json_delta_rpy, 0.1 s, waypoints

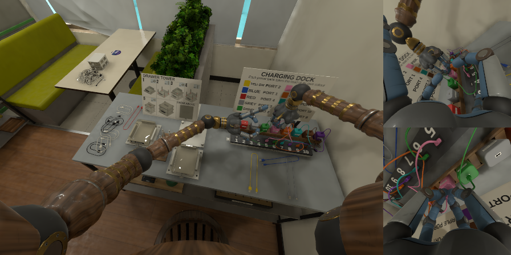R 693 -560 104, 4 -9 -100, 99 -13 5, 0, tips 0 -9 178, 10 3 178, -3 11 178, -14 -4 179. L 609 -374 209, -10 -100 0, -100 10 0, 40, tips 0 30 163, 146 0 158, 0 -30 163, -146 0 158. Base. Head 0 54. Camera 110 -4 886, 58 0 -81, 0 -100 0

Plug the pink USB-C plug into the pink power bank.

{"right": {"position": {"x": 0.3, "y": -0.2, "z": -4.0}, "rotation": {"roll": 0.1, "pitch": 0.1, "yaw": 2.4}, "thumb": {"thumb_x": 0.0, "thumb_y": 7.8, "thumb_z": -5.1}, "index": {"index_x": -15.1, "index_y": -2.9, "index_z": -8.9}, "middle": {"middle_x": 3.5, "middle_y": -14.3, "middle_z": -8.2}, "ring": {"ring_x": 15.9, "ring_y": 3.7, "ring_z": -8.9}}, "left": {"position": {"x": 0.8, "y": 0.3, "z": 0.3}, "thumb": {"thumb_x": 0.0, "thumb_y": 0.6, "thumb_z": 0.1}, "index": {"index_x": 0.9, "index_y": 0.0, "index_z": -0.9}, "middle": {"middle_x": -0.1, "middle_y": -0.5, "middle_z": 0.2}, "ring": {"ring_x": 0.0, "ring_y": 0.0, "ring_z": -0.1}}, "base": {"forward": -0.2, "left": 0.5, "turn_left": 0.0}, "head": {"pan": 0.1, "tilt": 0.8}}
